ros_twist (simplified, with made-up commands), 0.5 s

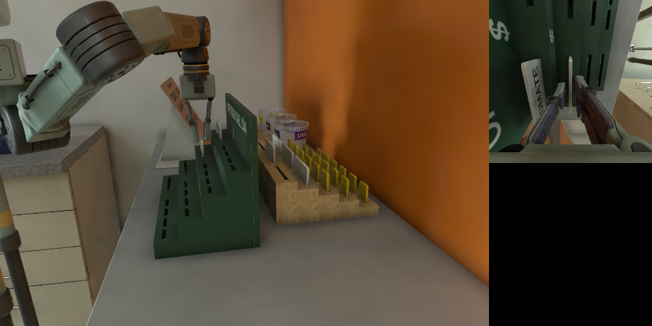R 588 -37 158, 0 0 -100, -95 32 0, 16. Base. Camera 268 -890 359, 44 85 -30, 88 -47 -4

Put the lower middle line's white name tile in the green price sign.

twist: {linear: {x: 0.006, y: -0.006, z: 0.120}, angular: {x: 0.00, y: 0.00, z: 0.47}}
gripper: {position: 0.016}
cmd_vel: {linear: {x: 0.000, y: 0.000}, angular: {z: 0.000}}
